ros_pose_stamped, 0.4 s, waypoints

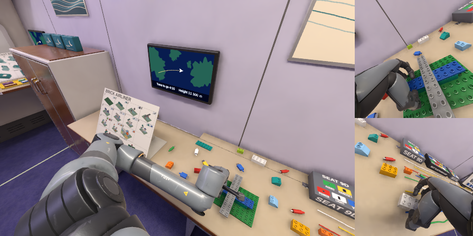R 463 -199 797, 0 0 -100, 95 -32 0, 22, tips 17 19 108, 26 73 109, 6 43 75, -13 40 67. L 475 165 807, 6 -11 -99, -95 -32 -2, 17, tips 17 -23 107, 26 -69 109, 6 -45 64, -14 -42 57. Base. Head 45 35. Camera 112 62 1393, 58 58 -57, 71 -71 0
right_pose: {position: {x: 0.4629, y: -0.1993, z: 0.7969}, orientation: {x: 0.813, y: 0.582, z: -0.002, w: 0.001}}
right_gripper: {position: 0.0222}
right_thumb: {thumb_x: 0.0174, thumb_y: 0.0193, thumb_z: 0.1079}
right_index: {index_x: 0.0263, index_y: 0.0725, index_z: 0.1089}
right_middle: {middle_x: 0.0056, middle_y: 0.0435, middle_z: 0.0748}
right_ring: {ring_x: -0.0131, ring_y: 0.0402, ring_z: 0.0666}
left_pose: {position: {x: 0.4747, y: 0.1650, z: 0.8067}, orientation: {x: 0.810, y: -0.583, z: 0.054, w: 0.026}}
left_gripper: {position: 0.0170}
left_thumb: {thumb_x: 0.0169, thumb_y: -0.0234, thumb_z: 0.1069}
left_index: {index_x: 0.0259, index_y: -0.0687, index_z: 0.1090}
left_middle: {middle_x: 0.0056, middle_y: -0.0451, middle_z: 0.0644}
left_ring: {ring_x: -0.0135, ring_y: -0.0424, ring_z: 0.0571}
base: {forward: 0.0000, left: 0.0000, turn_left: 0.000}
head: {pan: 0.785, tilt: 0.611}

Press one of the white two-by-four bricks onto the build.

right_pose: {position: {x: 0.4630, y: -0.1993, z: 0.7917}, orientation: {x: 0.813, y: 0.582, z: -0.001, w: 0.001}}
right_gripper: {position: 0.0143}
right_thumb: {thumb_x: 0.0171, thumb_y: 0.0240, thumb_z: 0.1079}
right_index: {index_x: 0.0251, index_y: 0.0648, index_z: 0.1089}
right_middle: {middle_x: 0.0056, middle_y: 0.0439, middle_z: 0.0745}
right_ring: {ring_x: -0.0132, ring_y: 0.0402, ring_z: 0.0667}
left_pose: {position: {x: 0.4751, y: 0.1653, z: 0.8068}, orientation: {x: 0.810, y: -0.583, z: 0.054, w: 0.026}}
left_gripper: {position: 0.0259}
left_thumb: {thumb_x: 0.0169, thumb_y: -0.0175, thumb_z: 0.1078}
left_index: {index_x: 0.0269, index_y: -0.0757, index_z: 0.1090}
left_middle: {middle_x: 0.0056, middle_y: -0.0438, middle_z: 0.0730}
left_ring: {ring_x: -0.0135, ring_y: -0.0414, ring_z: 0.0621}
